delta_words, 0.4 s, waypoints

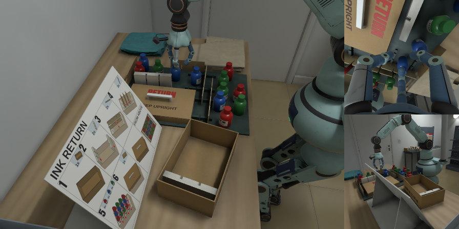R 21 598 926, 0 100 -1, 26 1 97, 42, tips 0 -29 147, 25 15 147, -25 15 147. Base. Camera 732, -1 69 72, 100 1 0

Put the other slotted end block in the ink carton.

R left 1 open 1t500501500i499499500m500499500 B584452562
